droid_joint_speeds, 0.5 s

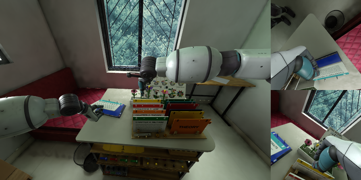R joints 137 36 -105 108 62 -72 82, 781 -49 212, 1 0 -100, 100 -4 1, 0, tips 21 43 153, 24 73 155, 8 54 93. L joints 114 68 -98 121 -116 44 54, 736 246 103, 91 -30 -30, 36 19 91, 0, tips 24 -48 153, 28 -66 155, 9 -56 78. Torso joints 380. Base. Head 0 32. Camera 243 1 571, 85 0 -53, 0 -100 0

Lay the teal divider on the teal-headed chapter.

[0.05, 0.46, -0.09, 0.22, -0.17, 0.01, 0.00, 0.99, 0.000, 0.000, 0.000, 0.000, 0.000, 0.000, 0.000, 0.000, 0.000, -0.01, -0.11, 0.00, -0.17, 0.10, -0.09, -0.11, 1.00, 0.000, 0.000, 0.000, 0.000, 0.000, 0.000, 0.000, 0.000, 0.000, 0.000, 0.000, 0.000, 0.000, 0.00, 0.00]
